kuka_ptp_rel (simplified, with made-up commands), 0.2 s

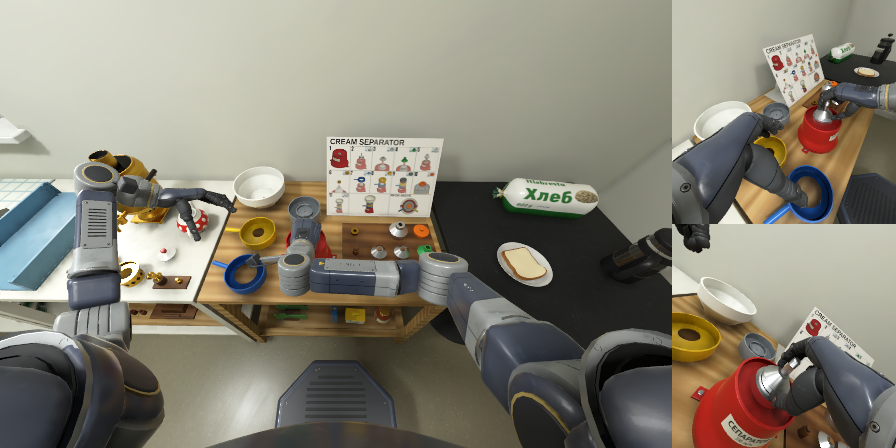R joints -3 48 -86 85 -13 -88 89, 496 97 147, 41 0 -91, 91 -1 41, 37, tips 15 21 124, 24 73 125, 6 73 125, -10 41 61, -22 41 55. L joints 58 54 -41 64 84 -101 -29, 488 331 230, -32 -48 -82, -83 55 0, 96, tips 15 12 123, 21 -106 124, 4 -106 125, -13 -107 122, -28 -104 102. Torso joints 597. Base. Head 0 52. Camera 109 2 711, 61 0 -79, 0 -100 0

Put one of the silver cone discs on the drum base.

R: GRIP(22.0)
R: SET_thumb({thumb_x -0.4, thumb_y -2.1, thumb_z 0.5})
R: SET_index({index_x -0.3, index_y 1.1, index_z -0.4})
